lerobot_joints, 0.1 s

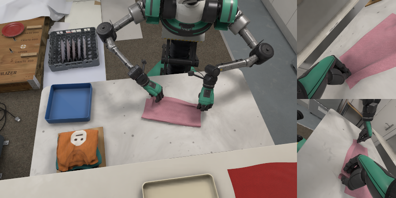R joints 78 57 -67 103 99 -63 -45, 521 -142 14, 1 0 -100, 14 99 1, 17, tips 15 32 123, 21 65 125, 4 64 125, -12 63 122, -27 65 110. L joints 80 47 -72 114 41 -76 61, 569 110 22, 0 0 -100, -100 9 0, 0, tips 14 -51 122, 22 -50 126, 3 -47 125, -13 -47 121, -27 -49 110. Torso joints 124. Base. Camera 1223 -118 1093, -53 -4 -85, -11 99 2
{"right_j1.pos": 77.7, "right_j2.pos": 56.6, "right_j3.pos": -66.5, "right_j4.pos": 102.8, "right_j5.pos": 99.5, "right_j6.pos": -63.4, "right_j7.pos": -44.9, "right_grip.pos": 18, "right_thumb_x.pos": 15.5, "right_thumb_y.pos": 32.4, "right_thumb_z.pos": 123.4, "right_index_x.pos": 20.7, "right_index_y.pos": 65.1, "right_index_z.pos": 124.8, "right_middle_x.pos": 3.9, "right_middle_y.pos": 64.4, "right_middle_z.pos": 124.9, "right_ring_x.pos": -12.2, "right_ring_y.pos": 62.8, "right_ring_z.pos": 121.6, "right_little_x.pos": -27.5, "right_little_y.pos": 64.6, "right_little_z.pos": 109.7, "left_j1.pos": 80.2, "left_j2.pos": 46.6, "left_j3.pos": -71.7, "left_j4.pos": 113.7, "left_j5.pos": 40.8, "left_j6.pos": -76.2, "left_j7.pos": 60.6, "left_grip.pos": 0, "left_thumb_x.pos": 13.6, "left_thumb_y.pos": -50.6, "left_thumb_z.pos": 121.7, "left_index_x.pos": 22.0, "left_index_y.pos": -49.8, "left_index_z.pos": 125.5, "left_middle_x.pos": 3.4, "left_middle_y.pos": -47.5, "left_middle_z.pos": 124.5, "left_ring_x.pos": -12.6, "left_ring_y.pos": -47.4, "left_ring_z.pos": 121.2, "left_little_x.pos": -27.3, "left_little_y.pos": -49.0, "left_little_z.pos": 109.6, "t1.pos": 123.9, "forward.pos": 0.0, "left.pos": 0.0, "turn_left.pos": 0.0}

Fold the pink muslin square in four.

{"right_j1.pos": 77.5, "right_j2.pos": 56.7, "right_j3.pos": -66.7, "right_j4.pos": 102.9, "right_j5.pos": 99.3, "right_j6.pos": -63.3, "right_j7.pos": -44.9, "right_grip.pos": 0, "right_thumb_x.pos": 16.9, "right_thumb_y.pos": 48.1, "right_thumb_z.pos": 118.4, "right_index_x.pos": 20.7, "right_index_y.pos": 56.8, "right_index_z.pos": 122.3, "right_middle_x.pos": 3.8, "right_middle_y.pos": 60.8, "right_middle_z.pos": 123.4, "right_ring_x.pos": -12.2, "right_ring_y.pos": 61.0, "right_ring_z.pos": 121.6, "right_little_x.pos": -27.4, "right_little_y.pos": 63.1, "right_little_z.pos": 109.7, "left_j1.pos": 80.2, "left_j2.pos": 46.5, "left_j3.pos": -71.6, "left_j4.pos": 113.7, "left_j5.pos": 40.9, "left_j6.pos": -76.2, "left_j7.pos": 60.6, "left_grip.pos": 0, "left_thumb_x.pos": 18.6, "left_thumb_y.pos": -74.6, "left_thumb_z.pos": 108.0, "left_index_x.pos": 18.5, "left_index_y.pos": -32.0, "left_index_z.pos": 117.0, "left_middle_x.pos": 4.7, "left_middle_y.pos": -39.2, "left_middle_z.pos": 120.2, "left_ring_x.pos": -12.6, "left_ring_y.pos": -47.2, "left_ring_z.pos": 121.1, "left_little_x.pos": -27.2, "left_little_y.pos": -49.0, "left_little_z.pos": 109.6, "t1.pos": 123.6, "forward.pos": 0.0, "left.pos": 0.0, "turn_left.pos": 0.0}
